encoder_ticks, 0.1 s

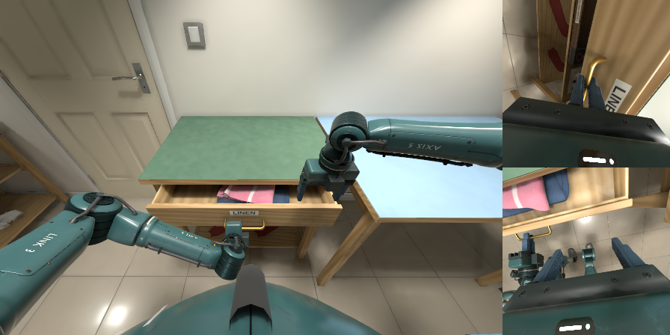R joints 98 49 -101 115 -91 81 65, 424 -185 215, 7 1 -100, 1 -100 -1, 90. L joints 63 20 -117 105 2 -83 25, 438 52 22, 77 1 -64, 64 1 77, 10. Torso joints 327. Base. Head 0 41. Camera 112 0 593, 75 0 -66, 0 -100 0
3162,2602,894,3352,1015,2969,2792,90,2761,2274,719,3247,2076,1107,2334,10,327,0,0,2048,2047,2518

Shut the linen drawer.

3162,2602,894,3351,1015,2969,2791,90,2768,2272,732,3208,2087,1151,2323,0,327,0,0,2048,2046,2518
